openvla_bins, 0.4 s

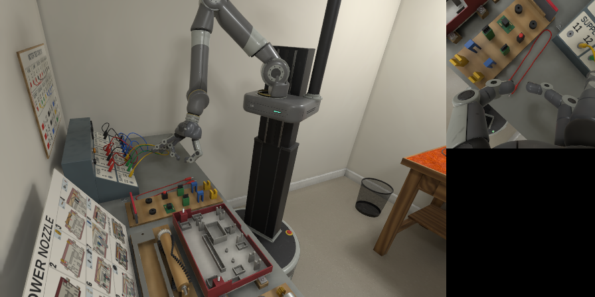R -180 52 1021, -26 97 5, -93 -26 26, 20, tips 0 -23 158, 30 125 157, 0 20 160, -30 125 157. Base. Camera 609, 6 -90 -43

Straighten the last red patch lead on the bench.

135 148 146 144 91 112 33 128 128 128 128 128 128 128 128 128 128 128 128 128 128 128
